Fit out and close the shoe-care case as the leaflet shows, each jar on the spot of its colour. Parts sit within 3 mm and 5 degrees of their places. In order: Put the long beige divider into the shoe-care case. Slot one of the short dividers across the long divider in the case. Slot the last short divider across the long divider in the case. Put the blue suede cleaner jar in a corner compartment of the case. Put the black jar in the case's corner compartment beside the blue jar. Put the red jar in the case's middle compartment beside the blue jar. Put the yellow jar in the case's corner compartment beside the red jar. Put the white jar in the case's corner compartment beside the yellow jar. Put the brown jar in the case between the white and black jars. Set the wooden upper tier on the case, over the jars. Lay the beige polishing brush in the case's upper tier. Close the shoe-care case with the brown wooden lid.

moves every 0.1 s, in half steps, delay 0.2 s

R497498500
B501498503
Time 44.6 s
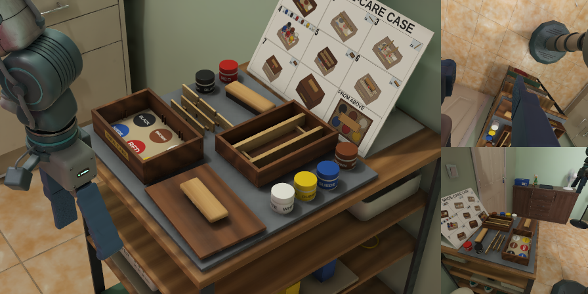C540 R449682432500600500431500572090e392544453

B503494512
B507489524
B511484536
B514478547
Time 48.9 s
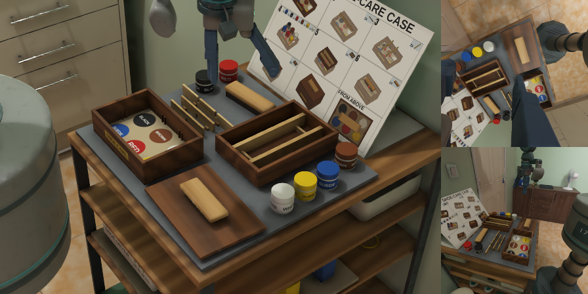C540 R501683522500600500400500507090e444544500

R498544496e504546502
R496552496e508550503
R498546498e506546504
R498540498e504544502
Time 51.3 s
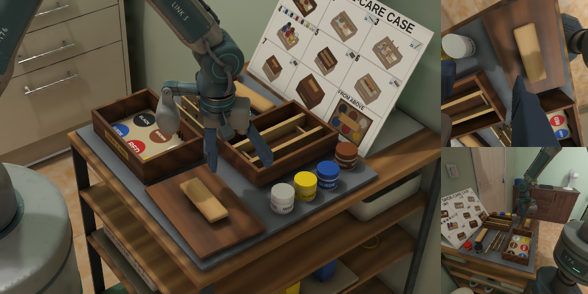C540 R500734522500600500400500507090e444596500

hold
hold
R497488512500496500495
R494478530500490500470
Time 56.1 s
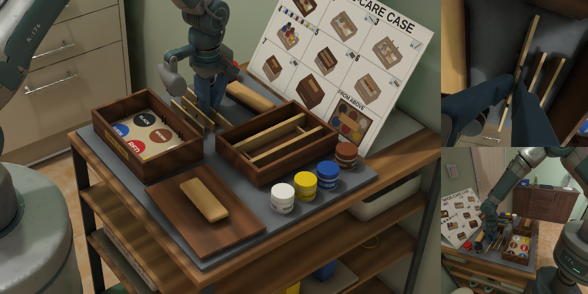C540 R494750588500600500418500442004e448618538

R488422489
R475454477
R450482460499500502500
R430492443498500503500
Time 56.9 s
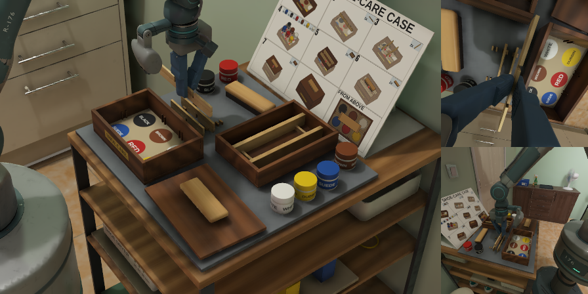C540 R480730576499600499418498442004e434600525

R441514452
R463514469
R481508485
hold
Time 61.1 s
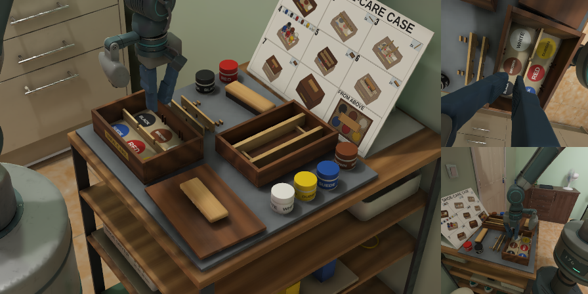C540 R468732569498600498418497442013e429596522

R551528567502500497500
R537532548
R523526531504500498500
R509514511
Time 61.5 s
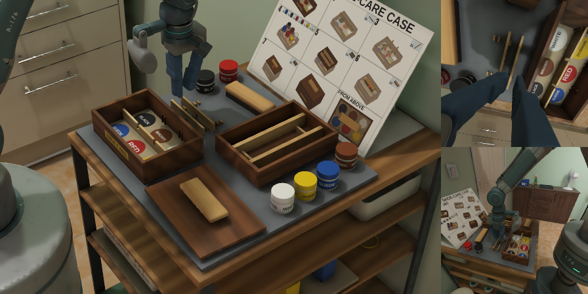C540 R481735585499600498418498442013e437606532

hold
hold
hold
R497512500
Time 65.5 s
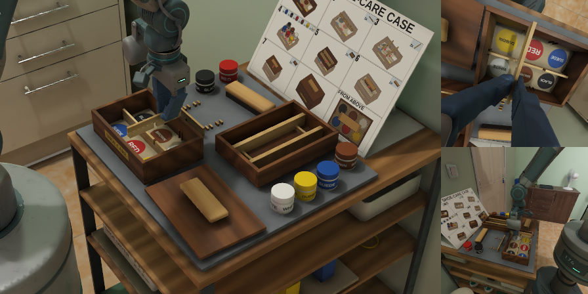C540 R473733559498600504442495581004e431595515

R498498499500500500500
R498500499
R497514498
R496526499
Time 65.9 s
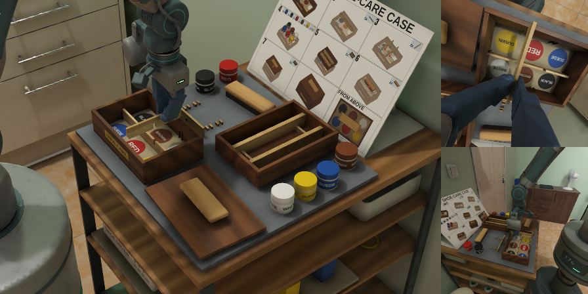C540 R473733559498600504442495581004e431595515

R497530500
R498528499
R498522496
R497518498
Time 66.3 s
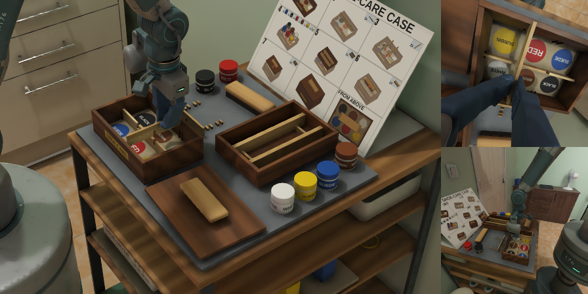C540 R473739559497600504442495581004e434597518

R498512499
R498508499
R498506499
R497508498
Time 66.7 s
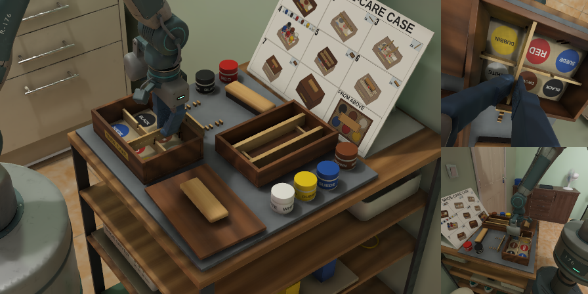C540 R473743559497600504442495581004e436599520

hold
hold
hold
R498506499
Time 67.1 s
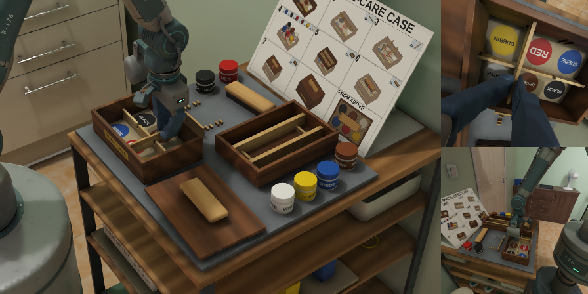C540 R473745559497600504442495581004e437600521

R500514497
R500516497
R498512499
R498508499
R498504499500500500510
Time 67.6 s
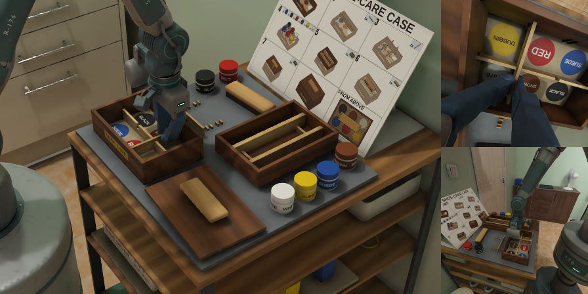C540 R473747559497600504442495581004e439601522

R498500499500502500507
hold
R498500499500500500500
hold
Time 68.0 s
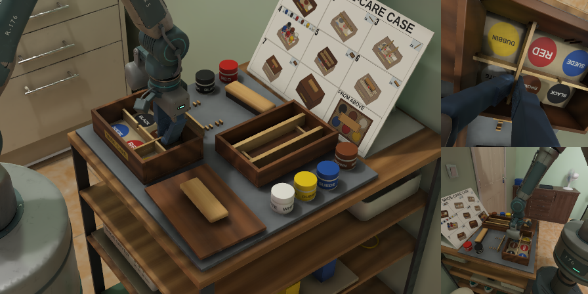C540 R473748559497600504443495582005e439602523

hold
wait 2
R498474499
R497448500
R496420499
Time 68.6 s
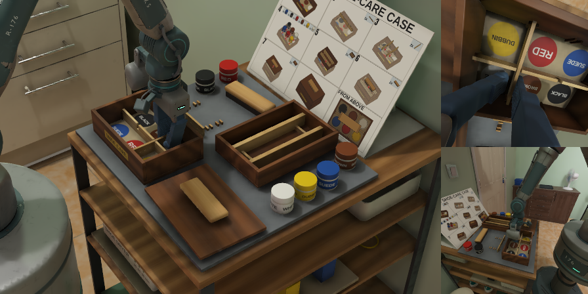C540 R473749559497600504443495582013e439602523

R497412500500498500500
R499434504500490500500
R500470510500480500500
R505492524498460499500
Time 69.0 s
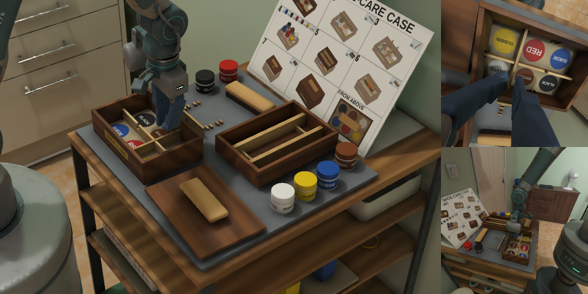C540 R473734559498600504442495581013e432595516

R506496533498440499500
R506498540499428499500
R506498543499422498500
R507498544499420498500
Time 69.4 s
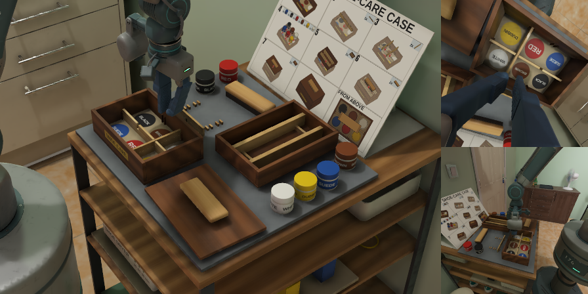C540 R474731564497600503422496562013e431595517

R507498545499420498500
R509498545501420496500
R508502546502420496500
R507518543502426498500
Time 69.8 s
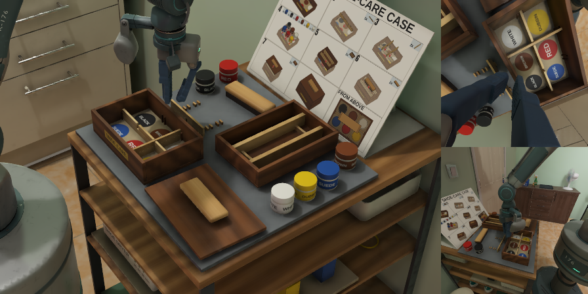C540 R476731574498600500400498508013e432599524

R506534536500434498500
R505538527501450498500
R501528516501468498500
R500514504
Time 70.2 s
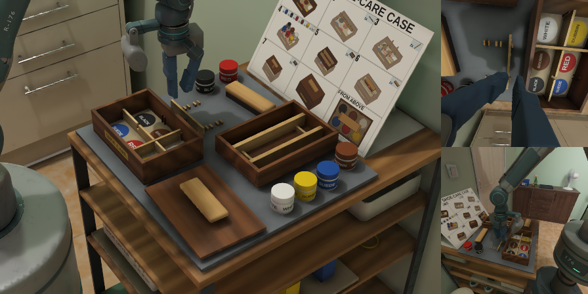C540 R478735583499600499411499455013e435604530

hold
hold
R498496499
R498500499
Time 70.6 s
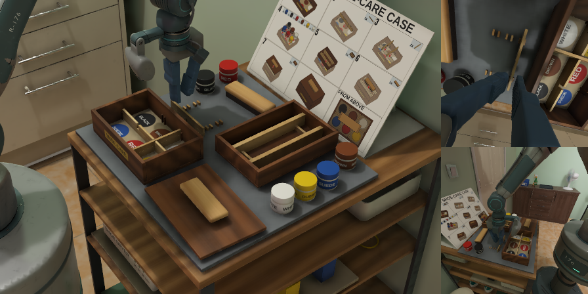C540 R478739585500600499418500442013e436607533

R498512499
R498526499
R498536499
R498536499
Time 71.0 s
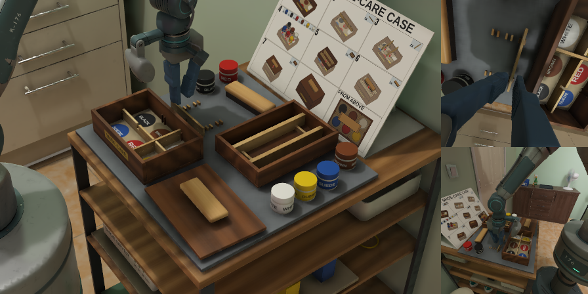C540 R478741585500600500418500443013e437607534

R498530499
R500522500
R500512500
R501504498
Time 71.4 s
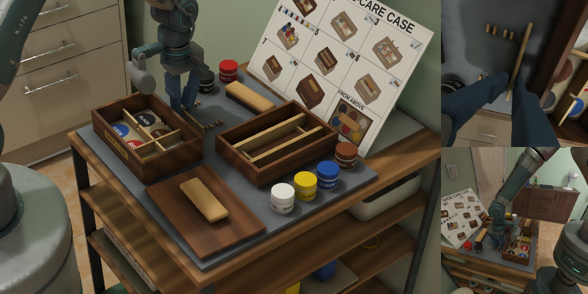C540 R478748586500600499418500443013e439612537

hold
R498498499
R498498499500498500487
hold
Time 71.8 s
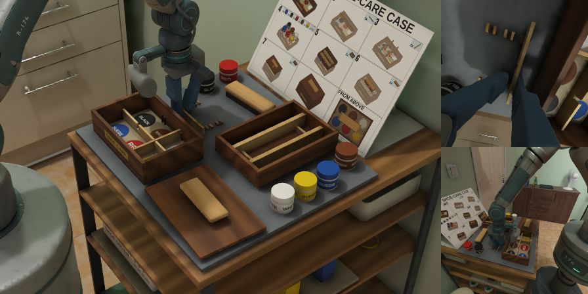C540 R479750586500600500418500443013e440613538

hold
hold
hold
hold
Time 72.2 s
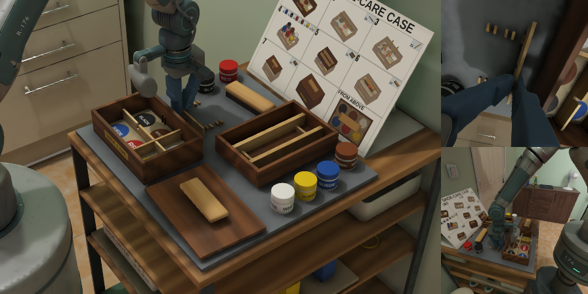C540 R479750586500600500419500442004e440613538

R497476498
R497448498501502498500
R493416495501510498500
R491400491500522500500
R484416487499540502500
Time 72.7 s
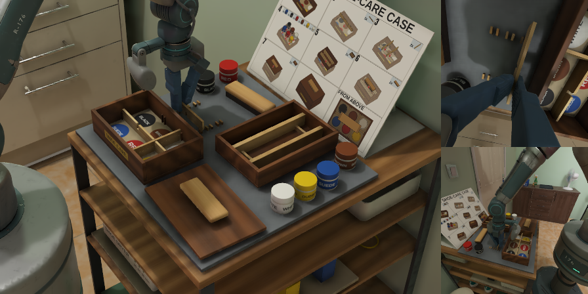C540 R478743586501600500418501443004e438610536

R478450482500558504500
R473480478500572504500
R472492476499578504500
R470496476500580502500
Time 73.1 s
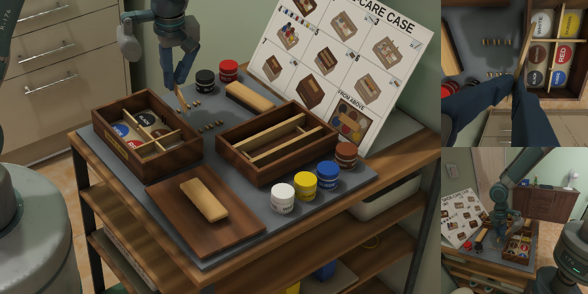C540 R475729583499600500403499474004e432601528

R469498475500580502500
R469498475500580504500
R471498477501580504500
R474506476501574502500
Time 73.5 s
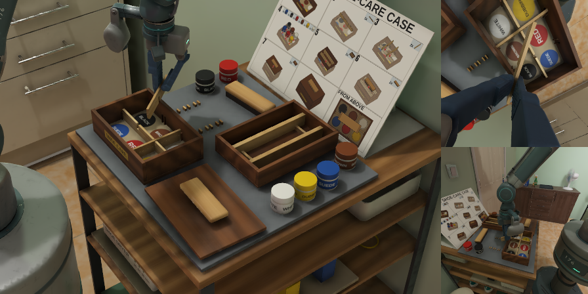C540 R469729578498600501406497533004e429598524

R476514480503566501500
R480518485501550502500
R487516490501532501500
R494508495500514500500
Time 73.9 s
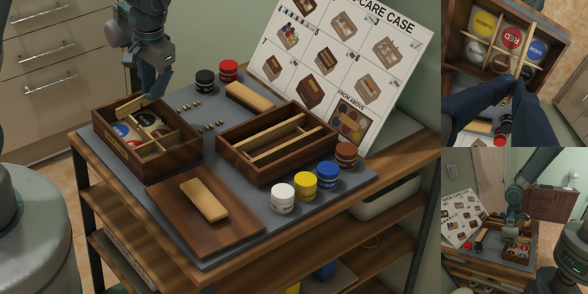C540 R464731574497600504435495576004e427595522

R498502496
hold
hold
R497512498
R497526498
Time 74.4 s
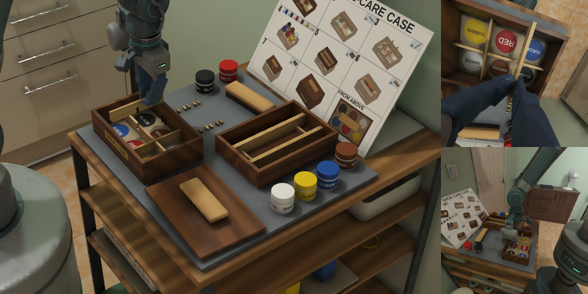C540 R463733573497600504442495582004e427596522

R498532499
R498528499
R497522498
R497516498
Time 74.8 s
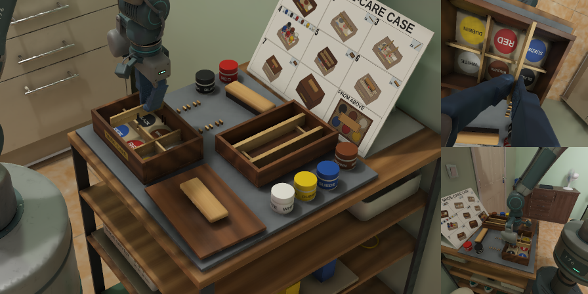C540 R463737573497600504442495581004e429598525

R497512498
R498508499
R498506499
R498506499
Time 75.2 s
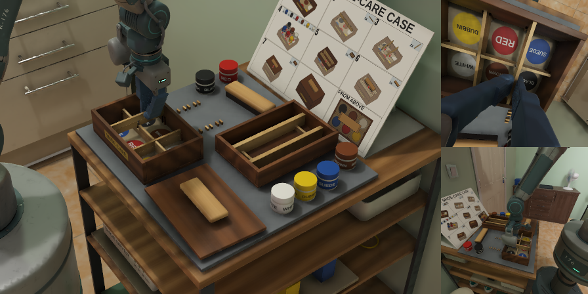C540 R463743573497600504442495581004e431600527

R498504499
hold
hold
hold
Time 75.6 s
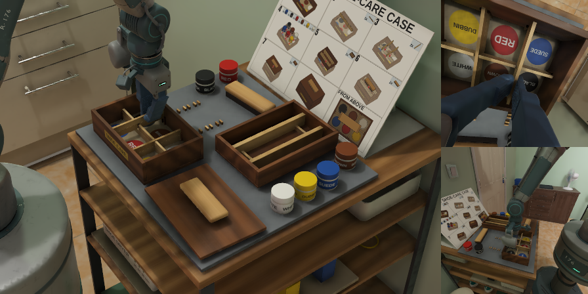C540 R463744573497600504442495581004e432601528

R498506496
R498514496
R498516499
R498512499
R498508499
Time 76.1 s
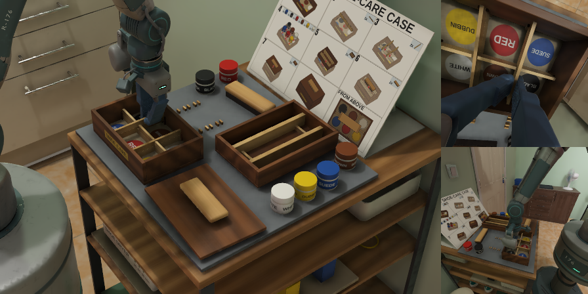C540 R463747573497600504442495581004e432602529

R497504498500502500510
R498500499500502500507
hold
hold
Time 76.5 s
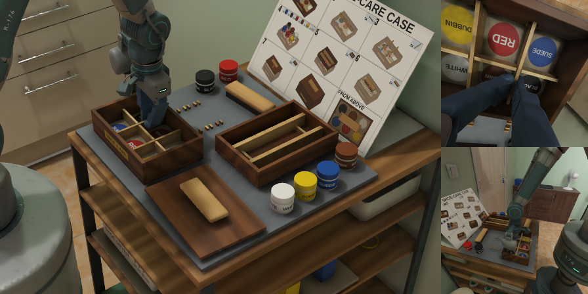C540 R463748573497600504443495582004e433603530

hold
hold
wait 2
R497474498
R496448499
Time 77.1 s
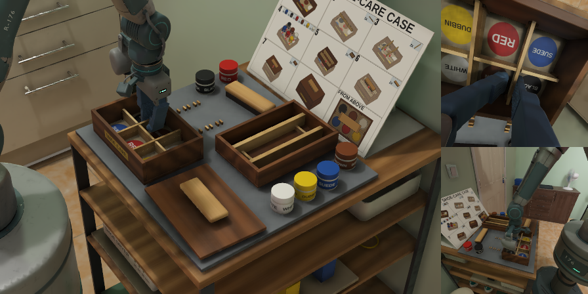C540 R463749573497600504443495582013e434603531

R496422499
R499414497
R515436493
R531468487500500500511
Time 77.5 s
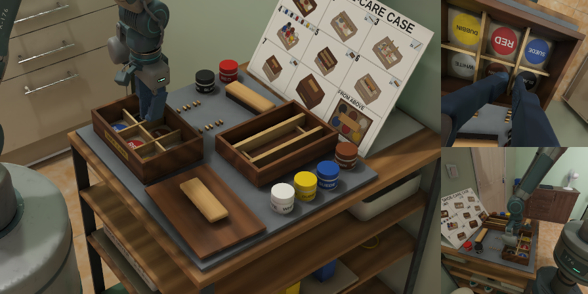C540 R463742573497600504443495582013e429598525

R560490476
R587496463498500499523
R607498455
R613498452498500499512
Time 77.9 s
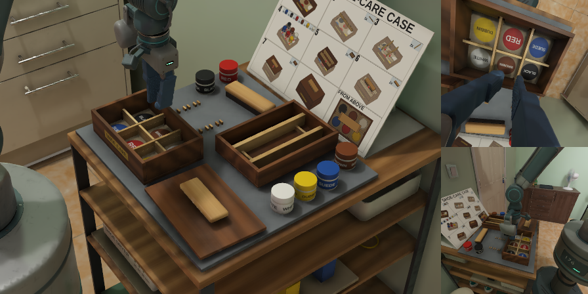C540 R470731570497600504443495582024e429596520

R615498451
R616498452498498496508
R617498450
R618498451497500498500
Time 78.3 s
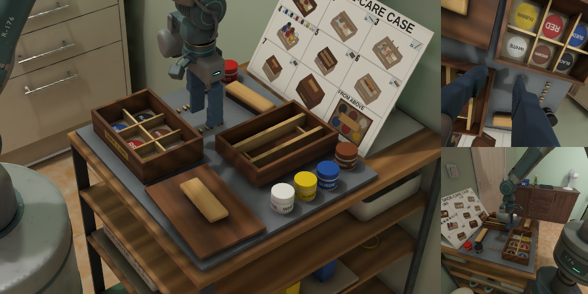C540 R494731561497600503443495582048e441600517

R618498451
R618498451498500496500
R618498451
R615500451498500496500
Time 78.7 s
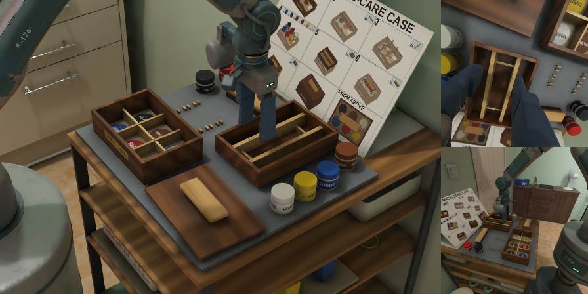C540 R519731551498600502442497582056e454608513

R608506454
R597514460
R572518470
R543518481
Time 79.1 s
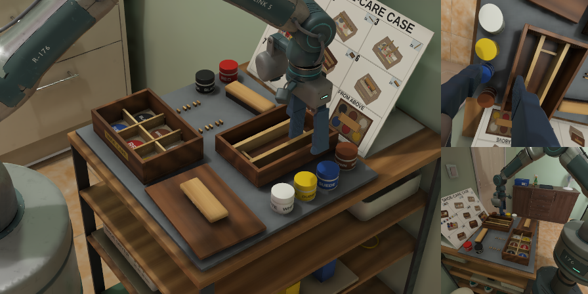C540 R544731541499600501442499582056e468619509

R519510491
R504502498500500497500
hold
hold
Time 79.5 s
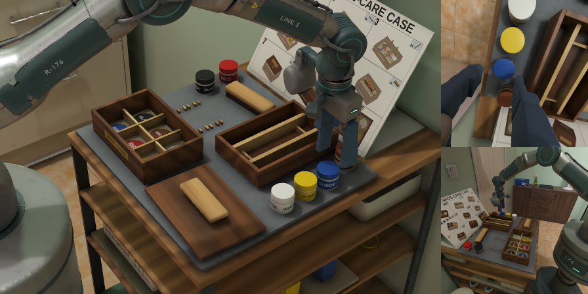C540 R555735536499600501442499582056e475628508

hold
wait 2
R496496499
hold
hold
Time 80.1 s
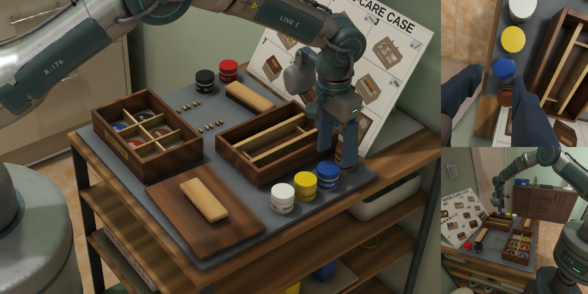C540 R555735536500600501442500582056e475628508

hold
R499512502
R499526502
R499530502
R498524499
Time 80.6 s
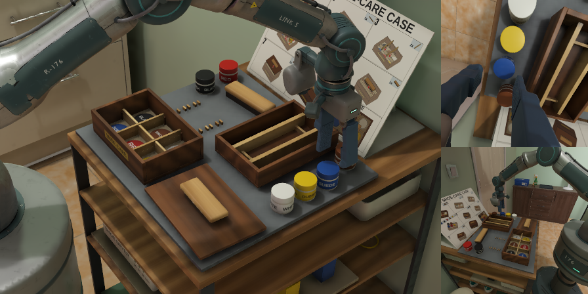C540 R555736537500600501442500582056e475628508

R497520498
R498518496
R501512496
R501506496
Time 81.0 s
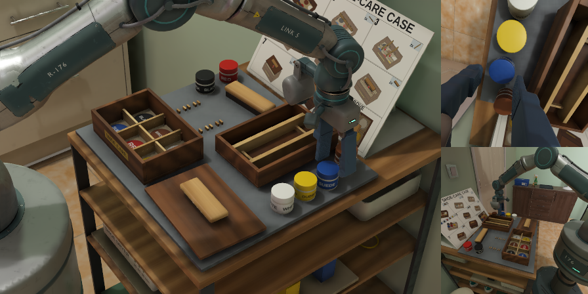C540 R555742537500600500442500582056e477631509

hold
hold
R497496498500500500460
R500496497500500500460
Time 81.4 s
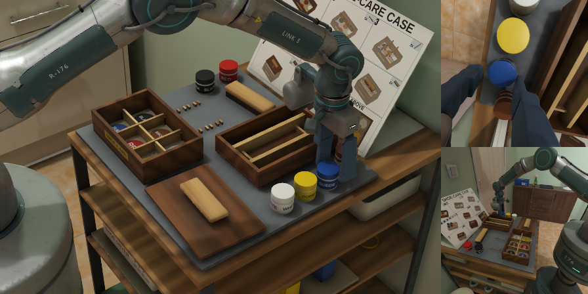C540 R556745537500600501442500582056e477633509

R500498497500500500460
R498498499500500500460
R497498498500500500490
R497498498500500500490
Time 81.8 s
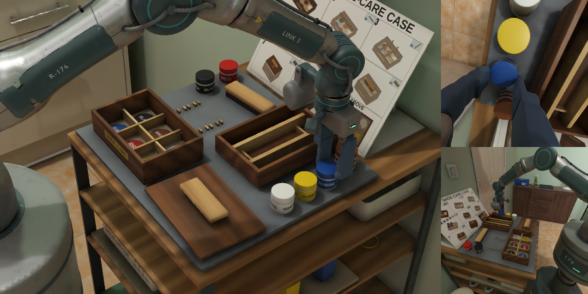C540 R556744537500600500442500582044e477633509

R497498498500500500490
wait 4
R498476499
R496448499
R485412504501502498500
R465398512500504500500
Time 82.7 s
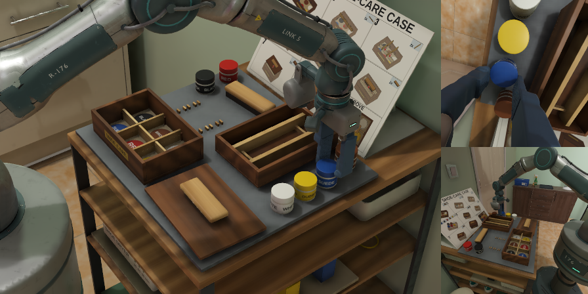C540 R556742537500600500442500582044e477632509

R435416523500508500500
R408450532499512502500
R388478539499516502500
R379490543500518500500
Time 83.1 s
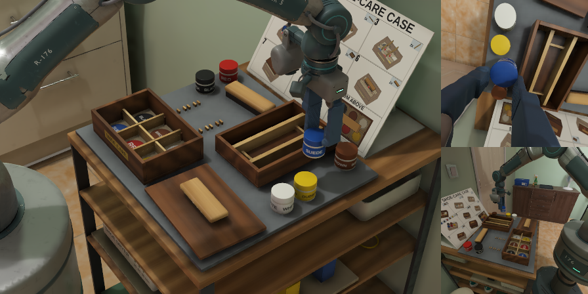C540 R546725540501600501446500584044e468619508

R377496545500518500500
R377496544501516503500
R377498542501516503500
R377498543501518503500
